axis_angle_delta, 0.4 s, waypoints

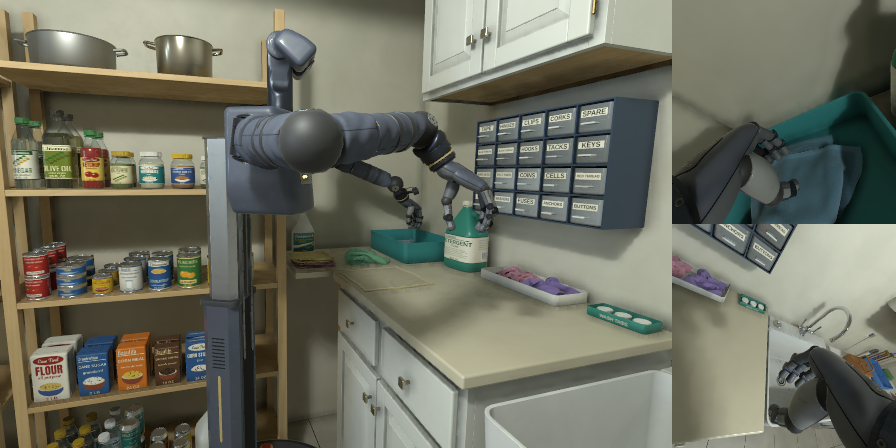R 526 -209 1178, 0 0 -100, 100 7 0, 40, tips 15 19 124, 21 74 125, 4 75 125, -13 75 122, -28 77 109. L 437 742 1046, 4 5 -100, -67 -74 -6, 37, tips 15 -21 125, 21 -73 125, 4 -73 125, -13 -73 122, -27 -75 109. Base. Camera 404 -1047 1286, -18 97 -13, 98 18 1

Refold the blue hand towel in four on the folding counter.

right position: 0.0 0.0 0.0; thumb: 0.0 0.0 0.0; little: 0.0 0.0 0.0
left position: 3.9 -4.0 -1.9; rotation: -0.12 0.14 -0.98 19.0; gripper: 3.7; thumb: 0.0 0.0 0.0; index: 0.0 0.0 0.0; middle: 0.0 0.0 0.0; ring: 0.0 0.0 0.0
base: 0.0 0.0 0.0
